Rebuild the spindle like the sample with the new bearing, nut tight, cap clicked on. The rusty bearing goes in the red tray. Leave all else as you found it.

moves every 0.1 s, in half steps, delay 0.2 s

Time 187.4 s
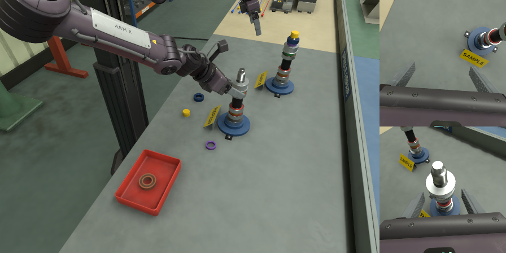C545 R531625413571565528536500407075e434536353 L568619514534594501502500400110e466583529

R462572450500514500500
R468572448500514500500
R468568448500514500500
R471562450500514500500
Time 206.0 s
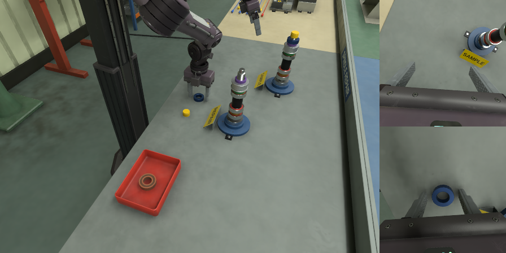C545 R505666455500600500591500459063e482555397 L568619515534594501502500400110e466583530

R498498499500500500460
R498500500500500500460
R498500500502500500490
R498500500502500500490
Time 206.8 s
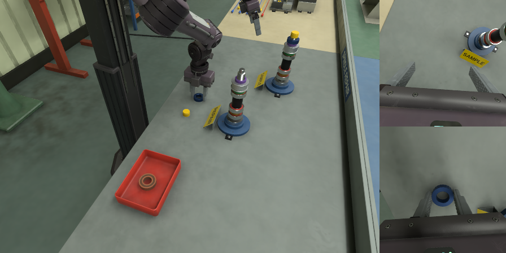C545 R505666454500600500591500459042e482555396 L568619515534594501502500400110e466583530

R502480491500496500500
R505456480500490500500
R511432470500482500500
R515416463500478500500
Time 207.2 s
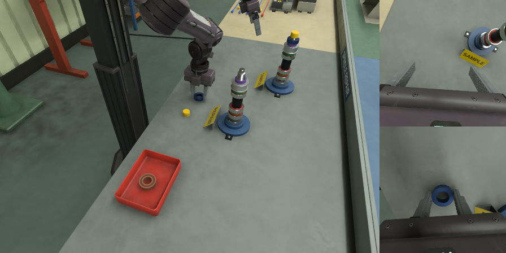C545 R506663453500600500592500461042e482554396 L568619515534594501502500400110e466583530

R517408461500478500500
R519408460500478500500
R521408460500478500500
R523410459500478500500
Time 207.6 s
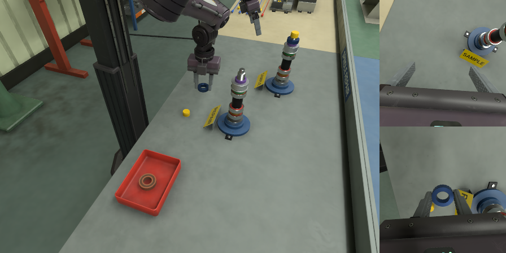C545 R509647446500600500597500475042e484542386 L568619515534594501502500400110e466583530

R525410461500476500500
R527410462499476502500
R529410462498476500500e501424479
R531414461500476500500e500414484
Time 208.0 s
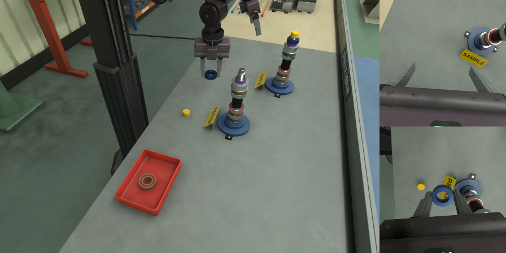C545 R516624436500600500600500495042e484528377 L568619515534594501502500400110e466583529

R535422458500474500500e497426486
R540436455500472500500e497428495
R551458450500474500500e499442502 Le505502503
R560478443500480500500
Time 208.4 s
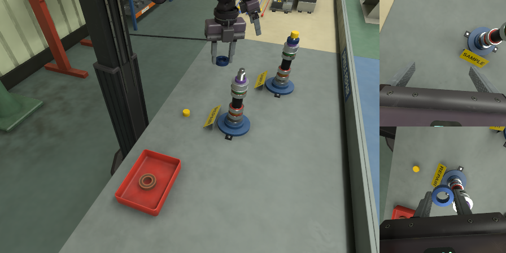C545 R524606427500600500599500514042e484511373 L568619515534594501502500400110e466583529

R550496454500484500500
R535506468500488500500
R515506486
R501500496
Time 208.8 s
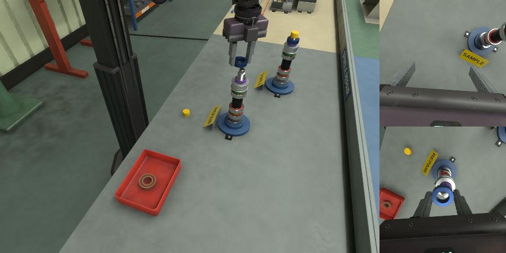C545 R536603416499600500596501529042e484503373 L568619514534594501502500400110e466583530

hold
hold
R498498500
hold
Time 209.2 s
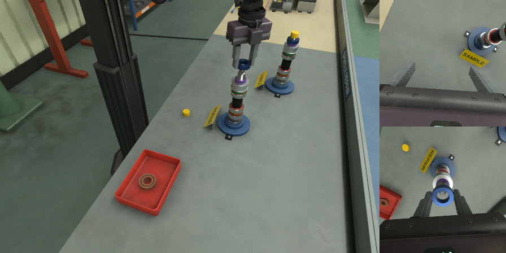C545 R537603415500600500595500530042e484504374 L568619515534594501502500400110e466583530

R498506500
R496520501
R496528501
R496530501
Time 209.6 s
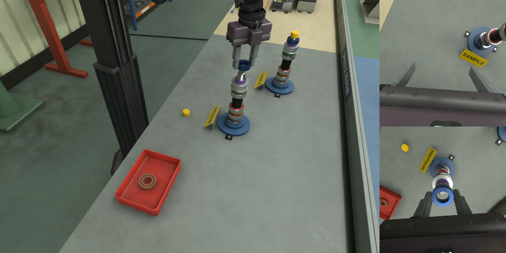C545 R537605415500600500595500530042e484504374 L568619514534594501502500400110e466583529

R498526500
R498522500
R498514499
R498504500500500498500
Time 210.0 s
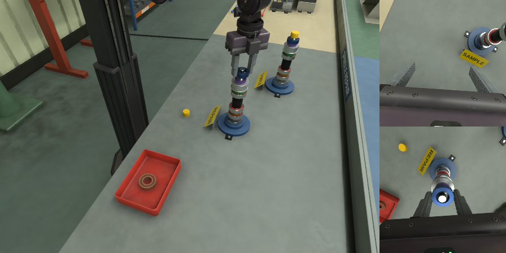C545 R537611415499600500595501530042e485508375 L568619515534594501502500400110e466583530

hold
hold
hold
R498502500500544500500
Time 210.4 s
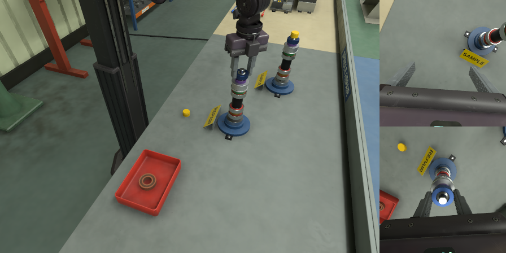C545 R537612415500600500595500530042e486509375 L568619515534594501502500400110e466583529

R498502500500590500500
R498502500500606498500
R498502500500606498500
R498502500500606498500
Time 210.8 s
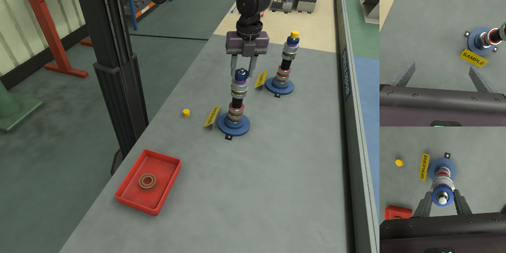C545 R537612415500600500599500488042e485511374 L568619514534594501502500400110e466583529

R498502500500608498500
R498502500500608500500e503508503
R498502500500606500500
R498502500498608500500e500500502
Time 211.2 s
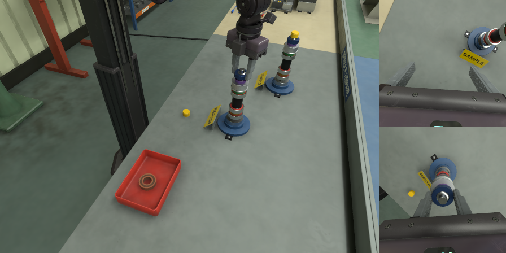C545 R537612415500600500560500420042e483517373 L568619514534594501502500400110e466583529

R498502500498608500500e503498503
R498502500498606500500e503496503
R498502500498606500500
R498502500498608500500e503506505
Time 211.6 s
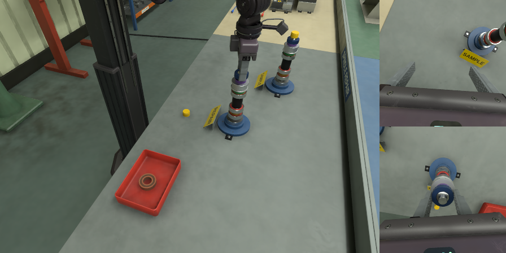C545 R537612415500600500483500401042e483517373 L568619514534594501502500400110e466583530

R498502500498608500500e506500507
R498502500500606500500e505500505
R498502500500606500500e505502505
R498502500500606500500e505502505
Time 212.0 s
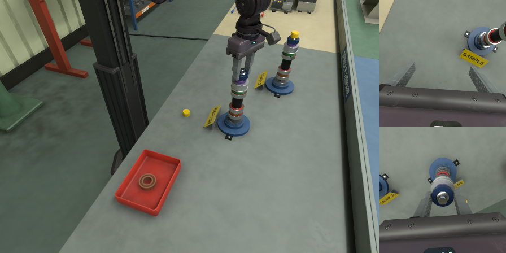C545 R537612415500600500417500444042e483518373 L568619514534594501502500400110e466583529

R498502500500608500500e505502505
R498502500500608500500e505500505
R498502500500606500500e503502503
R498502500500606500500e503504503
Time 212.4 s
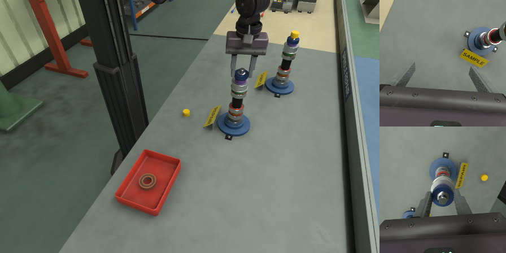C545 R537613415500600500401500512042e483517373 L568619514534594501502500400110e466583529

R498502500500606500500e503504503
R498502500500608500500e505498505
R498502500500608500500e503502503
R500502500500606500500e500510502
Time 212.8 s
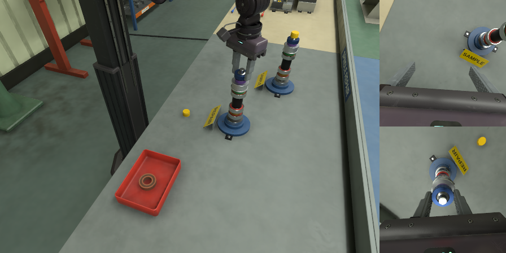C545 R537613415500600500448500585042e483517373 L568619514534594501502500400110e466583529

R500504500500606500512e500504502
R500504500500608500500
R500504500500600500500
R498502499500562500500e500512502
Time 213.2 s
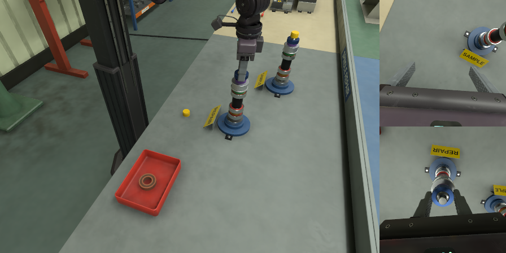C545 R537613415500600500526500597042e483518373 L568619515534594501502500400110e466583530

hold
hold
R494498501500500500500
hold
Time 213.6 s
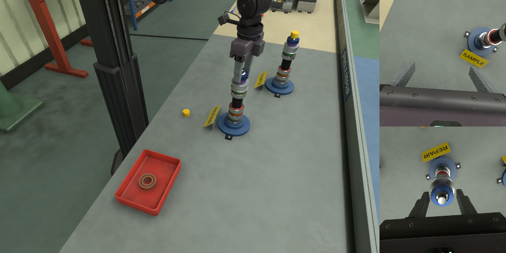C545 R537613415500600500560501580054e483520373 L568619514534594501502500400110e466583530

hold
hold
R498498500502454500500
R496498501502408500500
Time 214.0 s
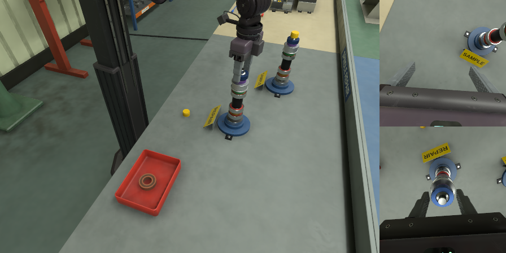C545 R537613415500600500560501580054e483520373 L568619515534594501502500400110e466583530

R496498499500392500500e507472504
R498498500500392498500
R498498500500392498500
R498498500500390500500e513470511
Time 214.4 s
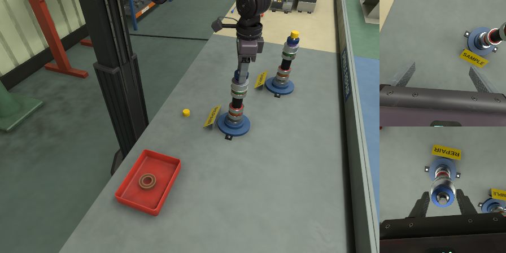C545 R537613415500600500498500600054e483517373 L568619514534594501502500400110e466583530

R498498500500392500500
R498498499500392500500
R496500499500392500500e509470512
R498498500500392500500
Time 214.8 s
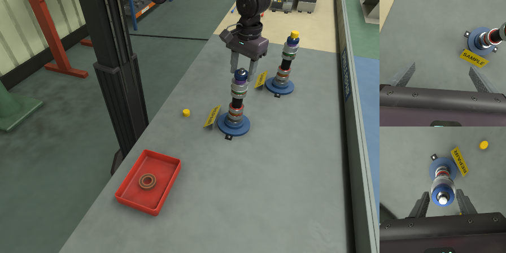C545 R537613415500600500425500566054e485510374 L568619515534594501502500400110e466583529

R498498500500392500500
R498498500500390500500e511468520
R496498499500390500500
R496498501500392500500
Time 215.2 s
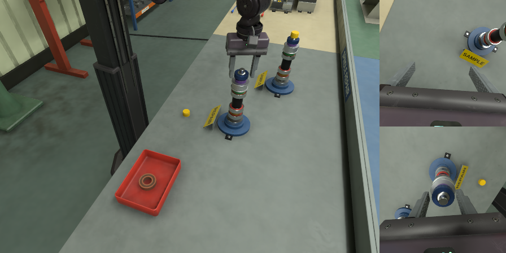C545 R537613416499600500401499489054e487504377 L568619515534594501502500400110e466583530

R498498500500392500500e504488509
R498498499502392500500e500498500
R498498499502392500500e500498500
R498500499500392498500e500500500
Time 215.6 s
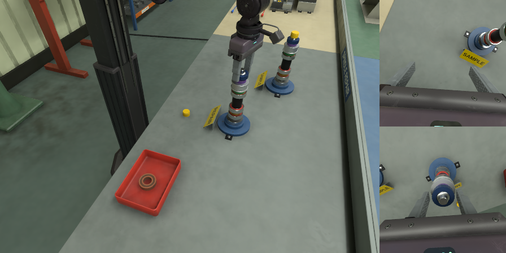C545 R537613416499600500442499419054e489498381 L568619515534594501502500400110e466583530

R498500500500392498500e500504498
R498498500500392500500e500500500
R498498500500392500500e503498505
R496498501500392500500e503504503
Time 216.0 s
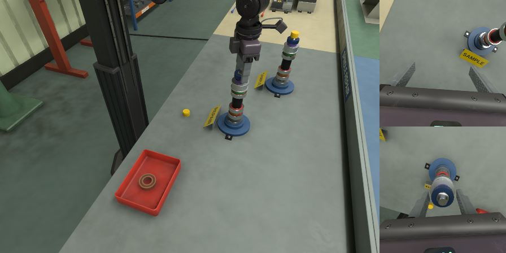C545 R537613415500600500521500402054e488498380 L568619514534594501502500400110e466583529

R496498501500392500500e499508496
R498498499500392500500e503504503
R498498499500390500500e503498505
R496498499500390500460e503500505
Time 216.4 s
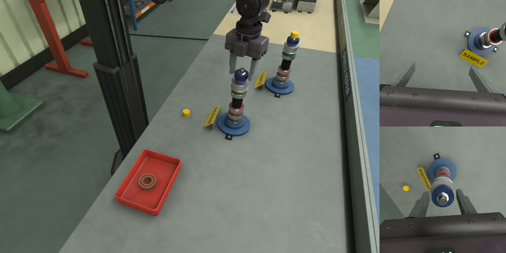C545 R537613416500600500586500449054e488498380 L568619515534594501502500400110e466583529

R496498501500392500460
R498498500500400500460
R498500499500438500500
R496500499500478500460
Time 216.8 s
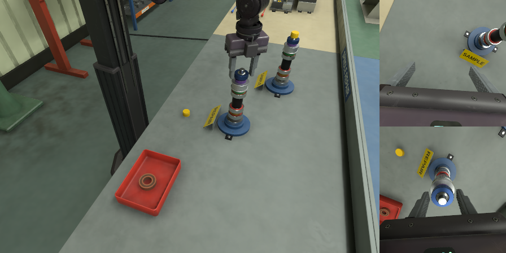C545 R537613415500600500596500529054e489496382 L568619514534594501502500400110e466583529

R498500500500498500490
R498500500500500500490
R498500500500500500490
hold
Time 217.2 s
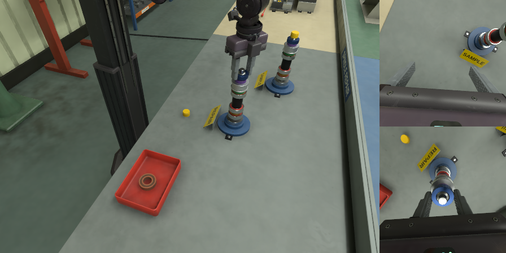C545 R537613415500600500589500546043e490494384 L568619514534594501502500400110e466583529

hold
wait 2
R498500500500546500500
R498500500500590500500
R498500500500604500500
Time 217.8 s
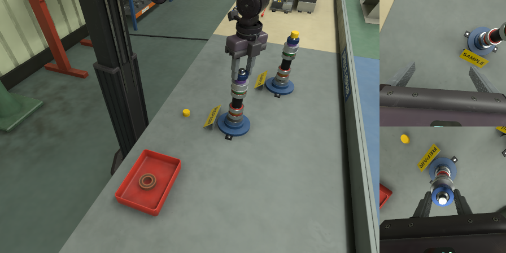C545 R537613415500600500591500542043e490494384 L568619515534594501502500400110e466583529

R498500500500606500500
R498500500500608500500
R498500500500606498500
R498500500500606498500
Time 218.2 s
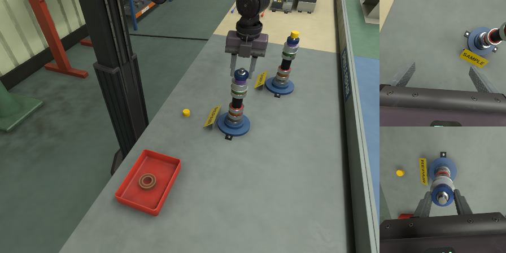C545 R537613415500600500594500465043e488500379 L568619514534594501502500400110e466583529

R500500500500606498500
R500500500500606498500
R500500500500606498500
R500500500500604498500
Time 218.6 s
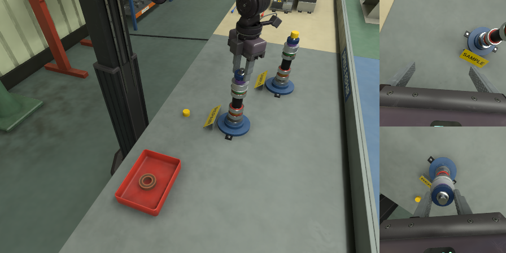C545 R537613415499600500539500408043e486508375 L568619514534594501502500400110e466583529

R500500500500604498500e497522497
R500500500500606498500
R500500500498606499500
R500500500498606500500e496522499
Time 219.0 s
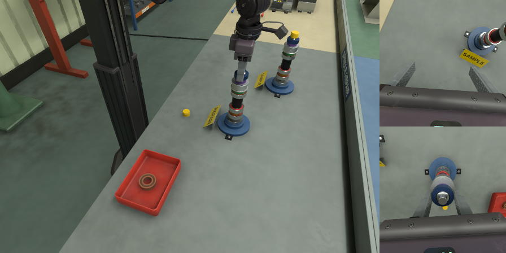C545 R537613415500600500461500408043e484514373 L568619515534594501502500400110e466583529

R500500500500604500500e503504503
R500500500500604500500e503500503
R500500498500606500500e505498505
R500500498500606500500
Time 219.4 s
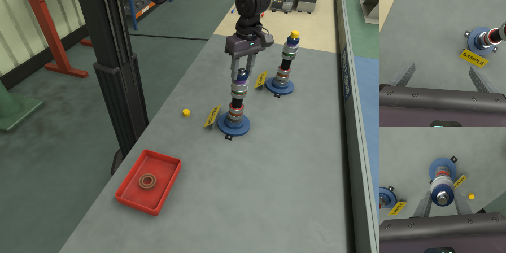C545 R537613416500600500406500465043e483518373 L568619515534594501502500400110e466583530

R500500498500606500500e505500505
R498500499500606500500
R498500499500606500500e502498501
R498500499500604500500
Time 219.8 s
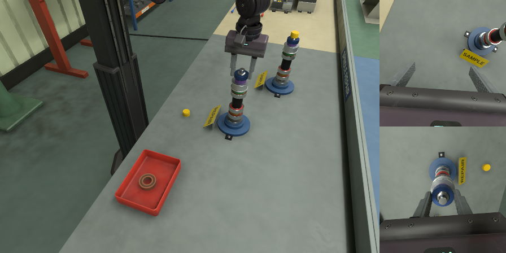C545 R537613416500600500406500534043e483518373 L568619515534594501502500400110e466583529

R498500500500604500500e505498505
R498500500500606500500
R498500500500606500511e505494505
R498500500500606500500
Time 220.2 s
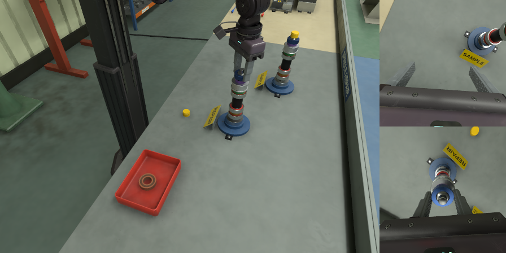C545 R537613415500600500469500595043e483518373 L568619515534594501502500400110e467583530

R498500500500598500500e498512500
R498500500500560500500
R498500500500520500500
R496498501
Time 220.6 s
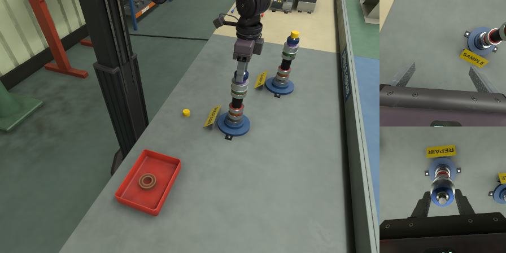C545 R537613415500600500541500591054e483519373 L568619515534594501502500400110e466583529

hold
hold
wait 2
R498500499500454500500
R498500499500410500500
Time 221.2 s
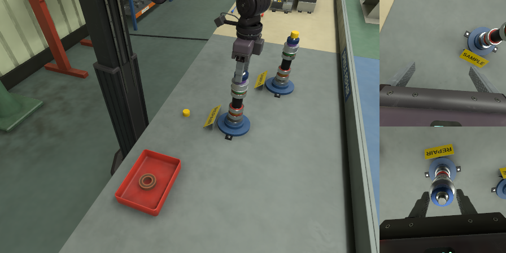C545 R537613416500600500544500590054e483520373 L568619515534594501502500400110e466583529

R498498500500394500500e510474508
R496498501500394500500 Le505502503
R498498500500392500500
R496498501500392500500e506472509
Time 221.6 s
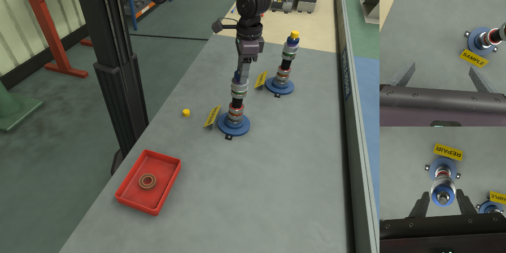C545 R537613415500600500492500600054e484516373 L568619515534594501502500400110e466583529

R498498500500394500500
R498498499500394500500e509472510
R496498501500392500500
R496498501500392500500e510468514
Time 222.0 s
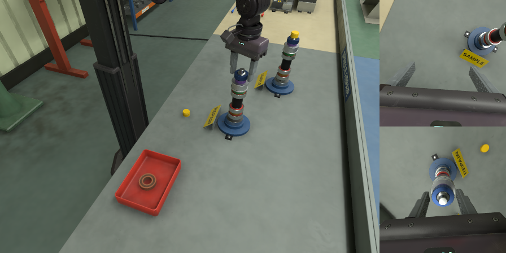C545 R537613415500600500428500569054e485510375 L568619515534594501502500400110e466583530

R498500499500394500500
R498500500500394500500e511470520
R498498500502394500500
R498496500502394500500
